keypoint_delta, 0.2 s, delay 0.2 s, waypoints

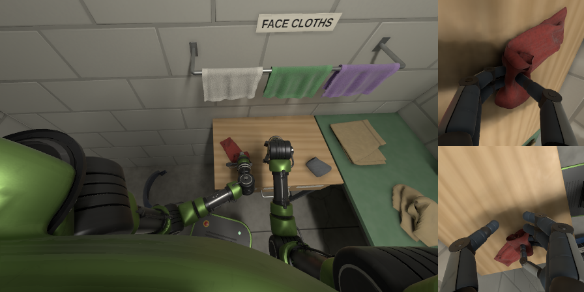R 258 730 363, 3 100 8, -34 9 -94, 40, tips 0 -29 145, 12 28 147, -12 28 147. L 123 812 373, 1 84 54, 3 -54 84, 14, tips 0 15 146, 12 -16 147, -12 -16 147. Base. Head 14 60. Camera 1637, 0 87 50, 100 0 0

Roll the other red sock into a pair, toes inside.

R501500501500500502497500493t500500500i500501501m500500500 L500503504500507488501492511t500496500i500508499m500508499 B500500500
